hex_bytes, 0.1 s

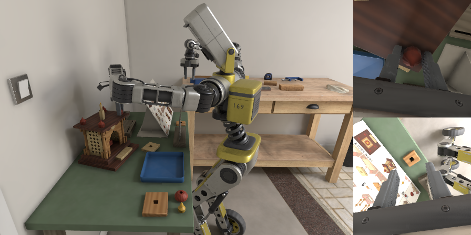R 84 325 1451, 0 100 0, 92 0 -40, 42. L -289 415 1065, 0 100 0, 5 0 100, 34. Base. Camera 633, 0 39 92, 100 0 0

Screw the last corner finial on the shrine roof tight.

8008008008008008009D38007FB7FF801801531B1F800800800
